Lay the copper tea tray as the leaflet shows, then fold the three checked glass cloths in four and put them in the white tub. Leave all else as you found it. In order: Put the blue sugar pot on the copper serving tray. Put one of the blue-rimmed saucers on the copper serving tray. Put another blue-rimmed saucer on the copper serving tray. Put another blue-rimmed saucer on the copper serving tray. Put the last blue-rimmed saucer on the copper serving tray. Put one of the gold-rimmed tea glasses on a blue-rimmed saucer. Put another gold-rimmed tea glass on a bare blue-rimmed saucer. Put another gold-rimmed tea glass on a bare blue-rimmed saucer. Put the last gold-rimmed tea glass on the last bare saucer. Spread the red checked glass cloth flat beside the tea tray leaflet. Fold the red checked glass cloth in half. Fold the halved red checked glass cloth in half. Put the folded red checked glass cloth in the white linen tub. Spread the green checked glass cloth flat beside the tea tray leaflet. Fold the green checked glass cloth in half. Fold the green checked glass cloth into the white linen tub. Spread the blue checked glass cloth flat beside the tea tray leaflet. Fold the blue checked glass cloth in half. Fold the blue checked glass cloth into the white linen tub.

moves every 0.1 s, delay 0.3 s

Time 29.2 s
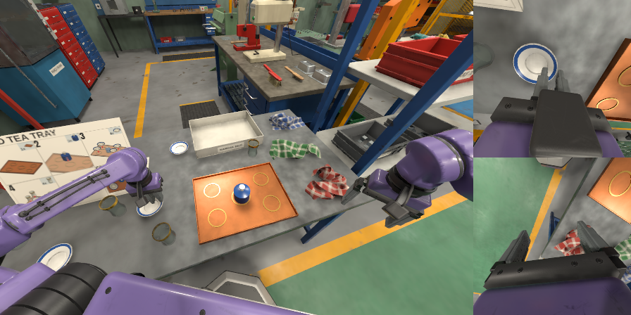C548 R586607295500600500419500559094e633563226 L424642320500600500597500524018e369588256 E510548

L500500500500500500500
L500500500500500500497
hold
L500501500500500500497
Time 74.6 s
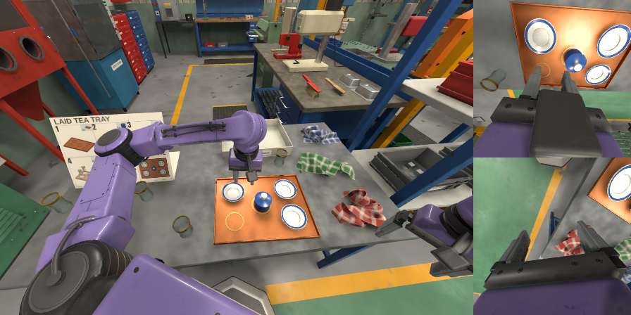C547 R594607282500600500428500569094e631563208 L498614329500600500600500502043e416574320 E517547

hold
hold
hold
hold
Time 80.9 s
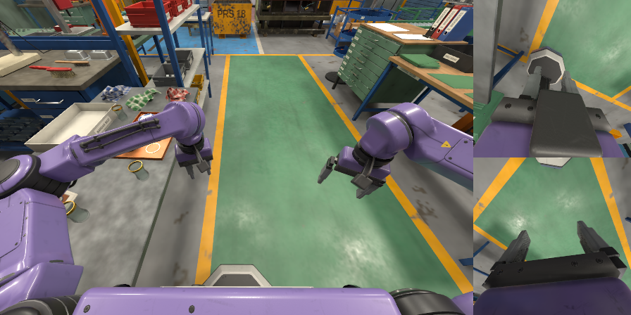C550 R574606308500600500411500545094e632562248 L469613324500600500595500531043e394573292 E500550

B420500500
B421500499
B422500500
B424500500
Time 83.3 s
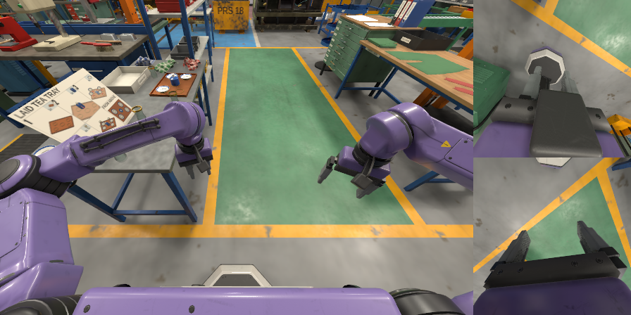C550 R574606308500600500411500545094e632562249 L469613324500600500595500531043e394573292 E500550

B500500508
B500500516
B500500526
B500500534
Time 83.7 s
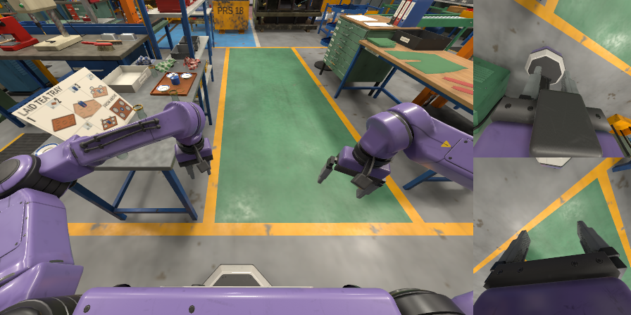C550 R574606308500600500411500545094e632562248 L469613324500600500595500531043e393573292 E500550

R499500500 B500500543
R499500501 L499500500500499500500 B500500550
R499500501500499500500 B500500558
B500500564
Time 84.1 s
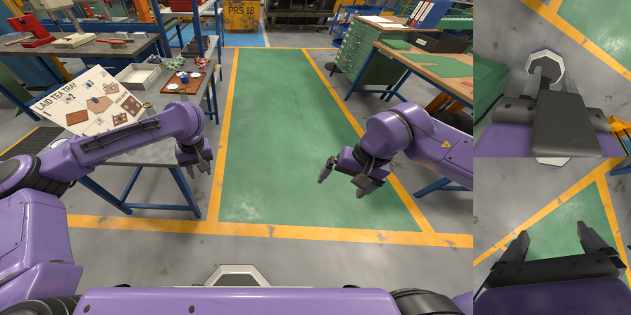C550 R574606308500600500411500545094e632562248 L469613324500600500595500531043e393573292 E500550

L498500500 B500500570
B500500575
R499500500 B500500579
B500500583
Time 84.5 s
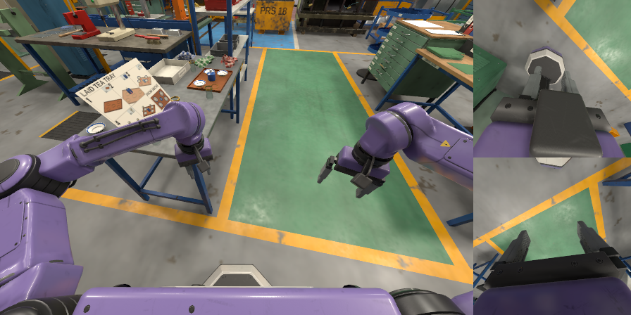C550 R574606309500600500411500545094e631562251 L469613324500600500595500532043e392573289 E500550

B500500586
B500500589
B500500590
B500500590
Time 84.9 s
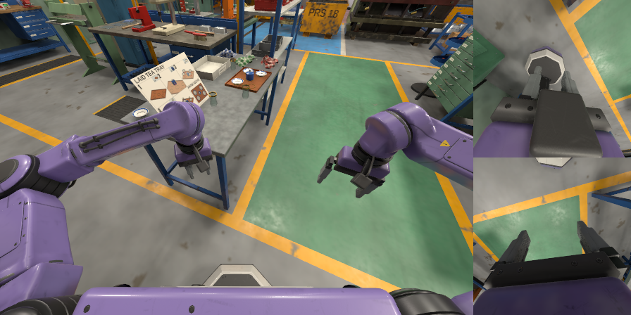C550 R574606309500600500410500544094e632562248 L469613324500600500595500532043e393573292 E500550

B500500589
B500500587
B500500585
B500500582
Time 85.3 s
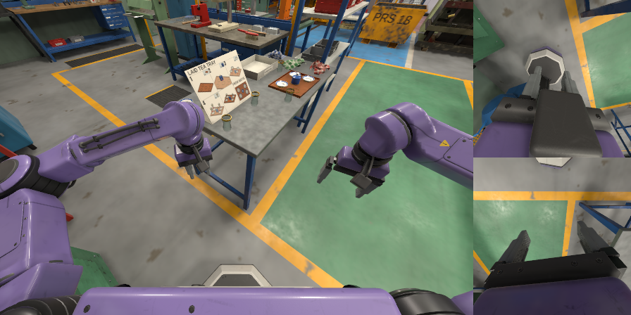C550 R574606309500600500410500544094e632562248 L469613324500600500595500532043e393573292 E500550

B500500578
B500500572
B500500566
B500500560
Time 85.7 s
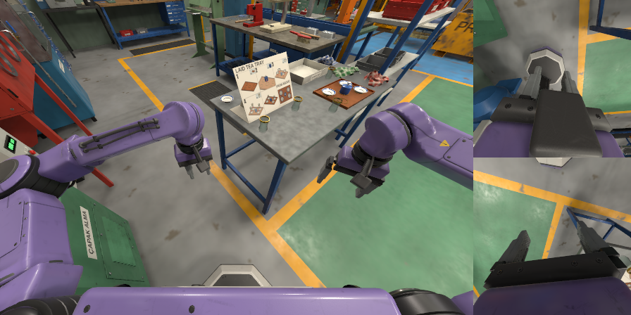C550 R574606309500600500410500544094e632562248 L469613324500600500595500532043e393573292 E500550

B500500553
B500500546
R501500499 L501500500 B500500538
B500500529
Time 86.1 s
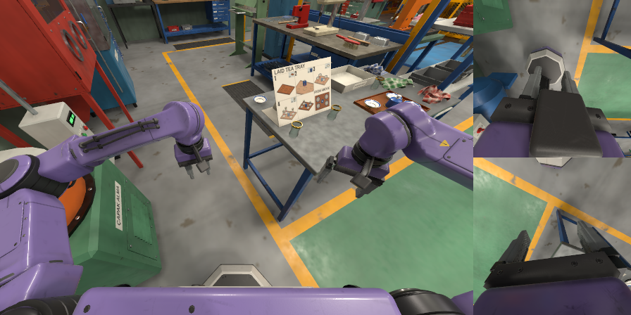C550 R574606309500600500410500544094e632562249 L469613324500600500595500532043e393573292 E500550

B500500520
B500500511
R501500499 L502499500 B501500504
R501499499500501500500 B506500498
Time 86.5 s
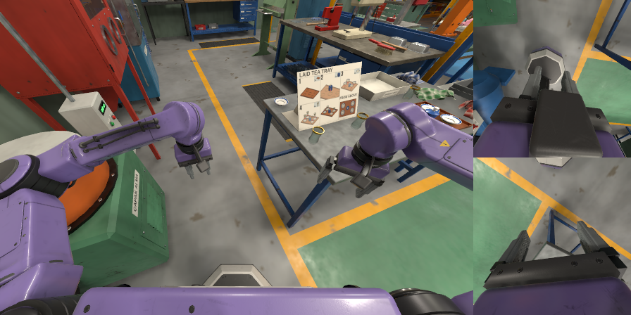C550 R574606308500600500410500544094e632562248 L469613324500600500595500532043e393573292 E500550

L501500500 B514500493
B524500489
R500501503 B532499485
B540499482
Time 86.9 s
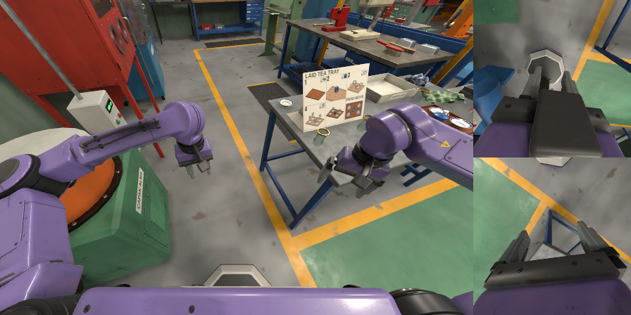C550 R574606309500600500410500544094e632562249 L469613324500600500595500532043e394573292 E500550

B546499479
L501500500500501500500 B553499478
B559498474
R501501501 B565498471
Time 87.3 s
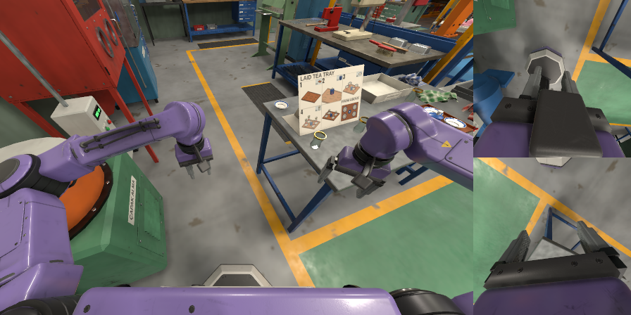C550 R575606308500600500411500545094e632562248 L469613324500600500595500532043e394573292 E500550

B569498470
B572498469
B574497467
B576497466
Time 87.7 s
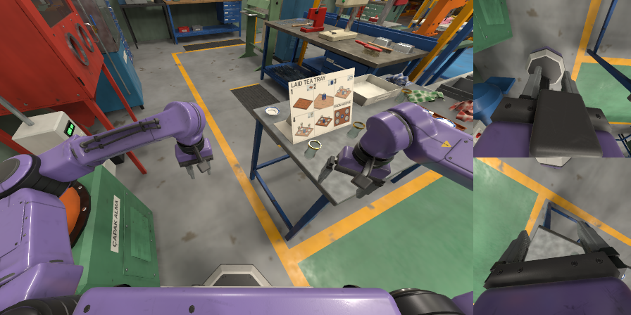C550 R575606308500600500411500545094e632562249 L470613324500600500595500531043e394573292 E500550

B577497467
B577498468
L500500501 B576497467
B574497467
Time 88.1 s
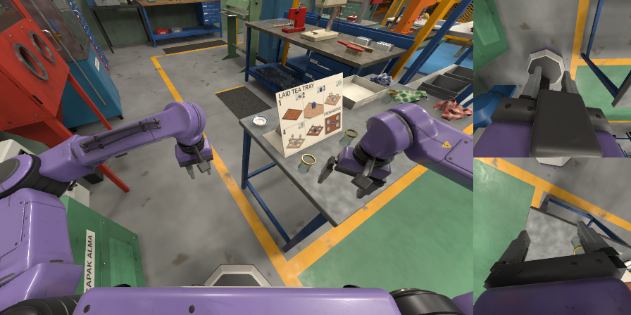C550 R575606308500600500411500545094e632562248 L470613324500600500595500531043e394573292 E500550

B570498468
B566498473
B561498474
B555498475
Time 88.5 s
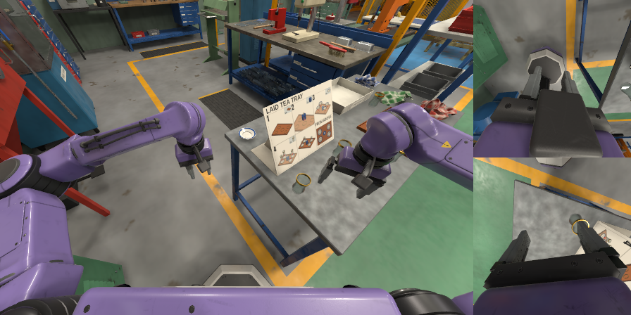C550 R575606308500600500411500545094e632562248 L470613324500600500595500531043e394573292 E500550

B549499480
B542499483
R499499499 L499499498 B534499485
B526499488
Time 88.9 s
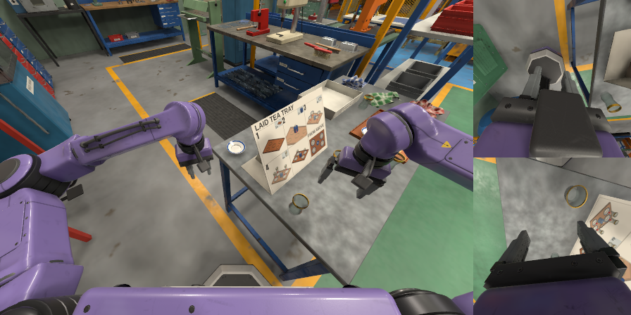C550 R575606308500600500411500545094e632562249 L470613324500600500595500531043e394573295 E500550

B518499493
B510500497
hold
hold
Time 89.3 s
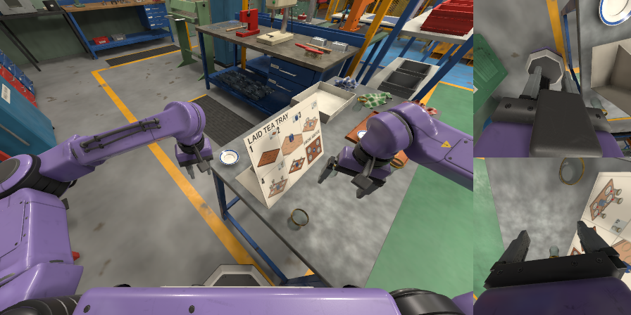C550 R575606308500600500411500545094e632562247 L469613324500600499595500531043e394573291 E500550

hold
hold
hold
hold
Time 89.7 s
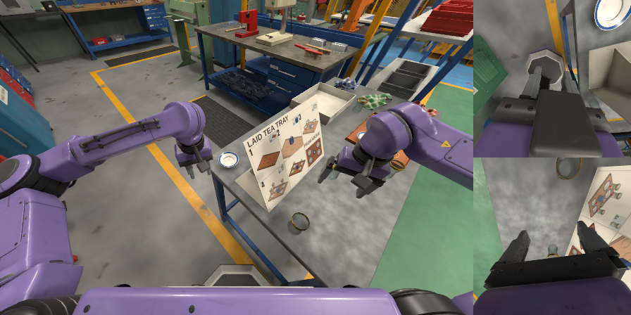C550 R574606308500600500411500545094e632562248 L469613324500600500595500531043e394573292 E500550

hold
L500500500
L501502505500501500500
L503504513500503500500
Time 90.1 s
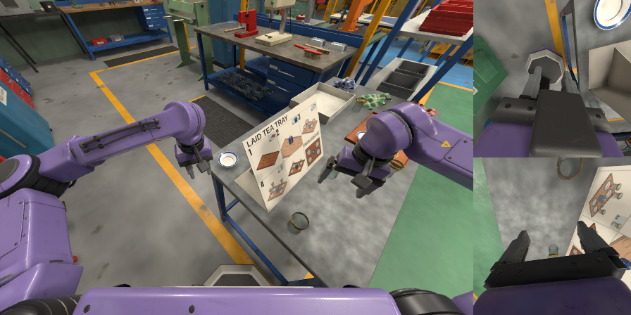C550 R574606308500600500411500545094e632562248 L469613324500600500595500531043e393573292 E500550

L506508525500506500500
L508511537500509500500e519513514
L510515547500512500500e526518517
L512517553501513500500e531520519
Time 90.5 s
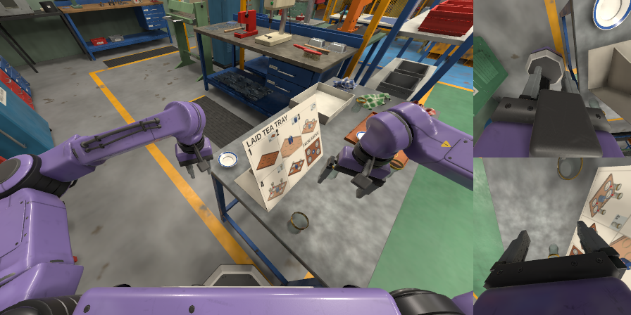C550 R574606308500600500411500545094e632562248 L469614325500600500595500530043e394573292 E500550

L513519557501514500500e535521519
L513519558501514500500e539520519
L513519557501514500500e540518517
L512521555501514500500e541517515
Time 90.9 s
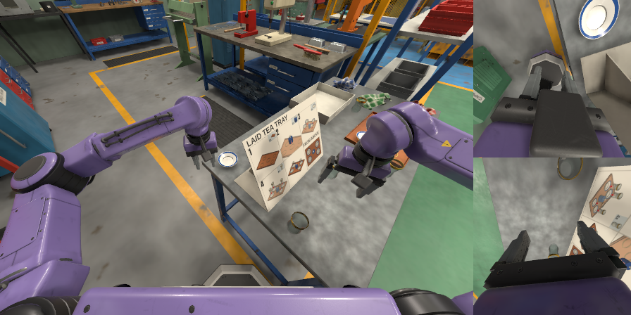C550 R574605308500600500411500545094e632562248 L472617337500600499598500520043e400577297 E500550

L512525548501512500500e539517512
L511529541501509500500e537520509
L510533531
L509535523
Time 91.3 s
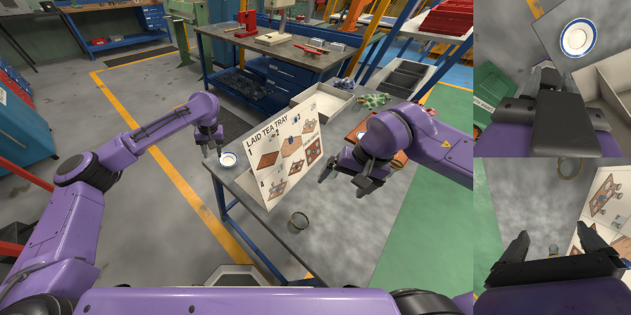C550 R574606308500600500411500545094e632562248 L476623354500600499600500506043e412583302 E500550

L507530515
L505524510
L503514506
hold
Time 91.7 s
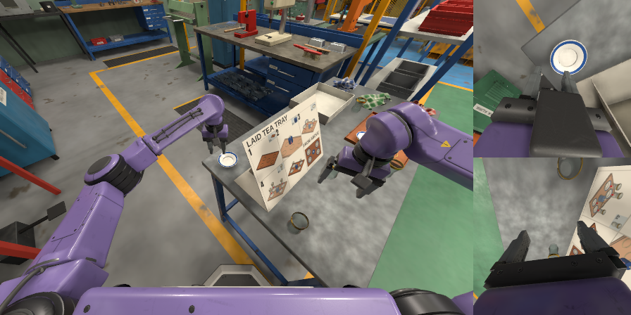C550 R574606308500600500411500545094e632562248 L479632365500600499600500499043e422588305 E500550

hold
hold
L500500500
hold
